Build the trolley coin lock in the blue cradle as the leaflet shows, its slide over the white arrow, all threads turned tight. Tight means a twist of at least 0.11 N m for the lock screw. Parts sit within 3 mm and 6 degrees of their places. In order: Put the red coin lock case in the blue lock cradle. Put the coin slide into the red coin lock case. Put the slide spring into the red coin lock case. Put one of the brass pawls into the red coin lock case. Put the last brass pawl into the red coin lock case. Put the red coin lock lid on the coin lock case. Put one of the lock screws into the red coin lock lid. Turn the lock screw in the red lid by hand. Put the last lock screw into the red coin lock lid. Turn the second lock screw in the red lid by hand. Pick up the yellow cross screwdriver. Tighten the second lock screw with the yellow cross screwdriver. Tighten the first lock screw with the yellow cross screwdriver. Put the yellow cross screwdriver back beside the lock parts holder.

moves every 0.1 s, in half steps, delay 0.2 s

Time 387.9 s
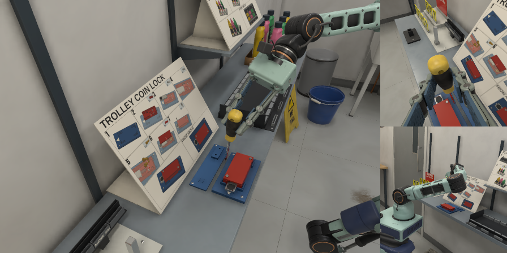C538 R524599375441567455426478564032e651554432

R507522508534486502500
R507522510534486500500
R508522512533486498500
R509524514533484498500
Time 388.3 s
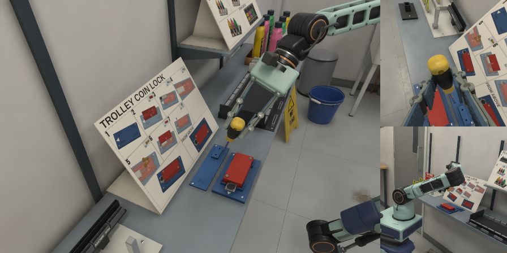C538 R526604377444576468421462548032e649546428

R512524517533484498500
R512524519532484496500
R512524519532484496500
R512526524530484497500
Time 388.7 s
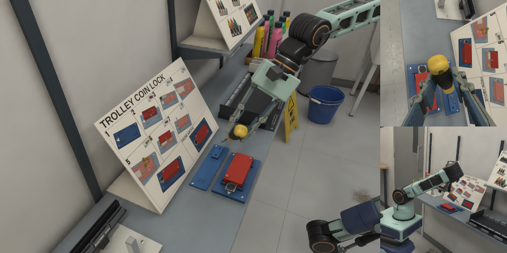C538 R528609381449584481415454528032e647541424

R515526527530484495500
R517526528531482492500
R519528532533482492500
R519530534531482492500
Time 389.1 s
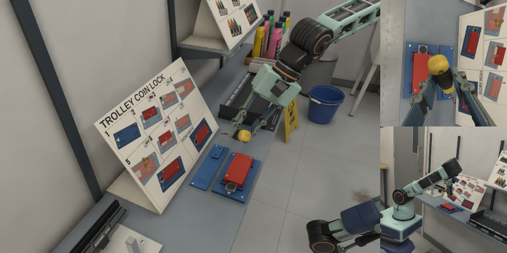C538 R531615387454588495411454505032e645536421

R522532535529482491500
R523534539530484490500
R525536538530484490500
R527538540530482488500
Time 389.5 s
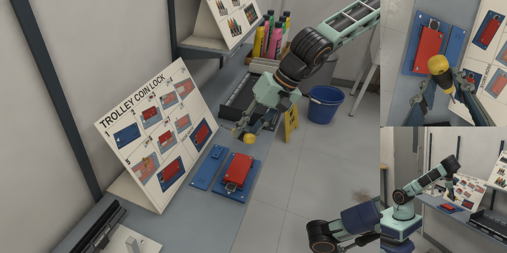C538 R536622395459591510409461483032e643533418

R526542542527482487500
R529546543529482486500
R529546543529482486500
R529548539527482485500
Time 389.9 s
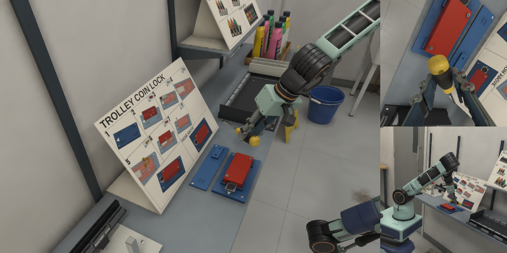C538 R542632404465590525410476463032e640531416

R526552534524484484500e469510502
R521550527523486486500e464516505
R516542516520490489500e466514505
R511528507512494492500
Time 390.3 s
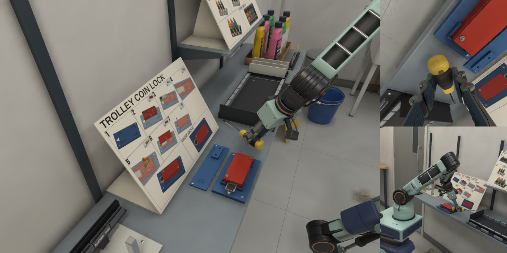C538 R547643412471588538414494449032e634532416

R505514503
R502504499501498497500
R500500500
hold
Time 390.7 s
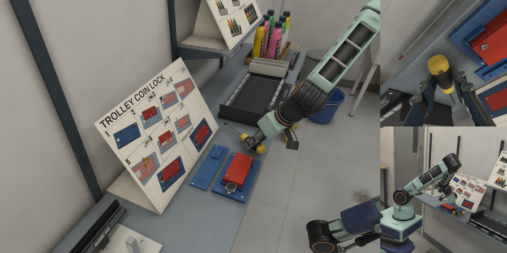C538 R549647413473587542416500446032e630534416

hold
R501502502
R501504502
R501506504
R501506502
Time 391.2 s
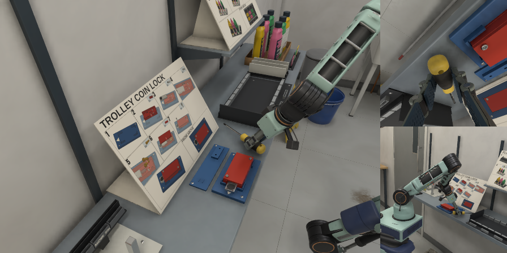C538 R549647413473587542416500445032e630534417

R501508502
R500508500
hold
hold
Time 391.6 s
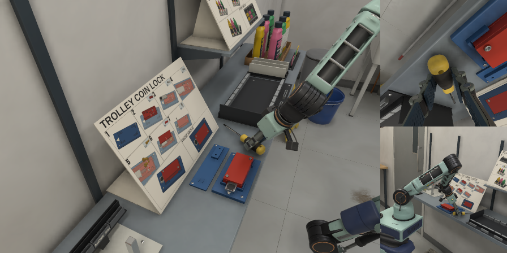C538 R549649413473587542416500446032e630535417

hold
R500500500501500502518
hold
hold
hold
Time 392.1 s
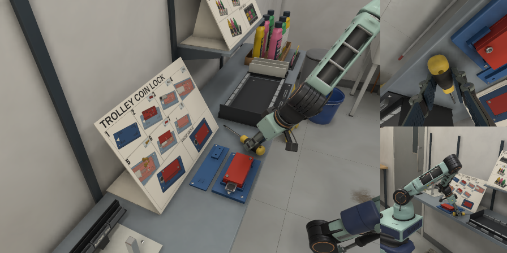C538 R548649413472586542416500445036e630535417

hold
hold
R500490500
R502474499
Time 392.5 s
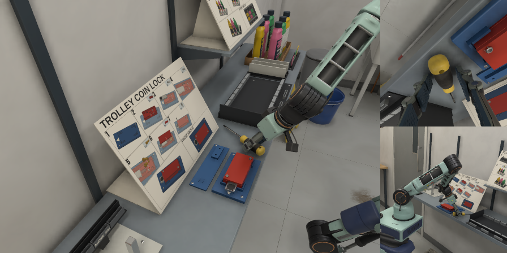C538 R549649413472586542416499445050e630535417

R509458495500500500540e524472482
R518446490499500498540e536464476
R527442487499500498540e545458469
R536442482500500500540e551454463
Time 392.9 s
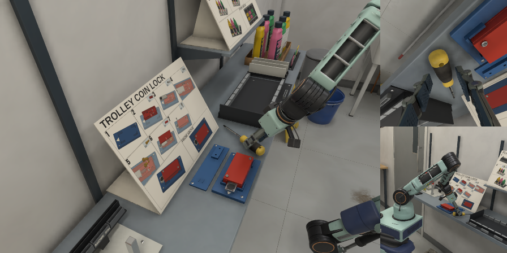C538 R550643413472587542416500446055e635529414

R539446479500500500540e555458461
R543452478500500500540e555464463
R540462481500500500537e551474469
R533472485e541484476
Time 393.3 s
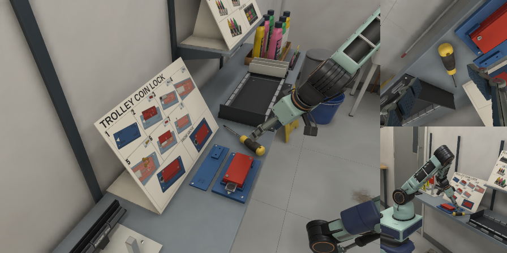C538 R558630408472586542416500445108e648520405

R520484489
R509494495
hold
hold
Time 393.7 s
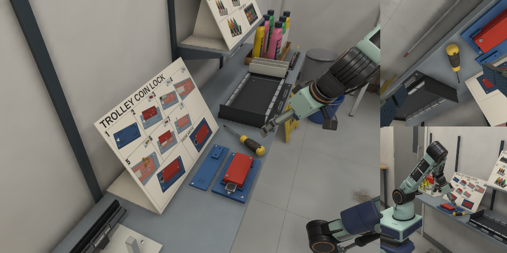C538 R564624405472586542416499445138e654517402

hold
hold
hold
hold
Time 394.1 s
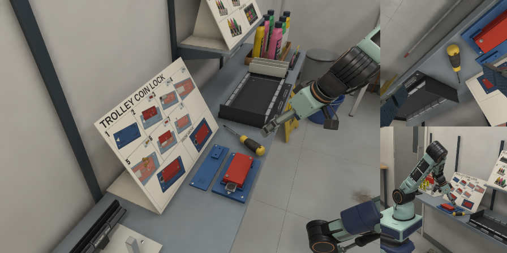C538 R564624405472586542416500445138e654517402

hold
hold
hold
hold
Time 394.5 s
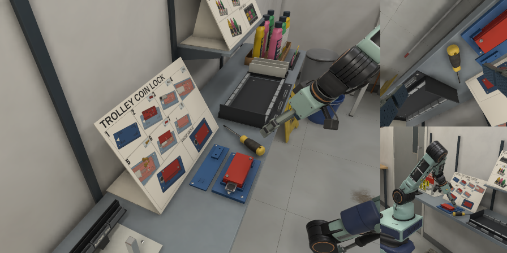C538 R564624406472586542416500445138e654517402

done
